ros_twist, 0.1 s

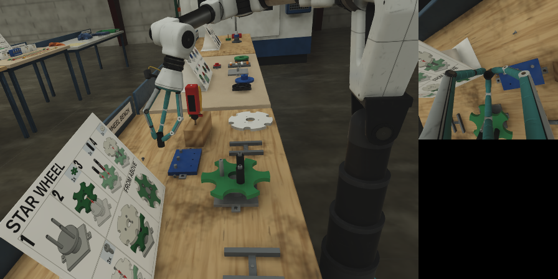R 576 -51 143, 28 25 -93, -66 -65 -37, 17, tips 0 -13 199, 13 8 199, -14 8 199. Base. Camera 265 684 515, 19 -87 -45, -98 -17 -9

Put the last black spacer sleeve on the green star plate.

twist: {linear: {x: -0.245, y: 0.136, z: 0.039}, angular: {x: -0.04, y: 0.07, z: 0.21}}
gripper: {position: 0.002}
thumb: {thumb_x: 0.000, thumb_y: 0.000, thumb_z: 0.000}
index: {index_x: 0.000, index_y: 0.000, index_z: 0.000}
middle: {middle_x: 0.000, middle_y: 0.000, middle_z: 0.000}
cmd_vel: {linear: {x: 0.000, y: 0.000}, angular: {z: 0.00}}
